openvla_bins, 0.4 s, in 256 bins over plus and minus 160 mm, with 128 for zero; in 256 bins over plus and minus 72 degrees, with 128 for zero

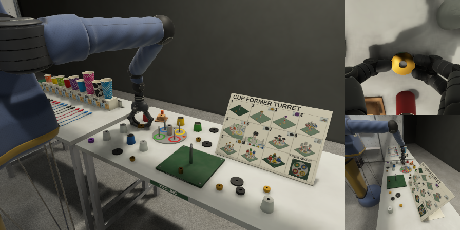R -200 70 1586, 1 92 40, -94 -13 33, 38, tips 0 -31 159, 15 29 161, -15 29 161. Base. Camera 710, -2 -91 -40

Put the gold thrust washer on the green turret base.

128 124 125 128 128 128 37 128 128 128 128 128 128 128 128 128 128 128 128
